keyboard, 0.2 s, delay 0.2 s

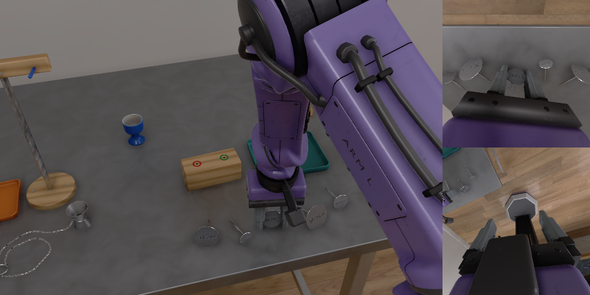R 415 327 464, 0 100 0, 100 0 3, 94. L 76 614 511, -1 99 11, -100 0 -5, 37. Camera 639, -2 65 76, 100 3 0

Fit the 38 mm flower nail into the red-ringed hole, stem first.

L> a7 r28 w5 i1 e9 j6 x36
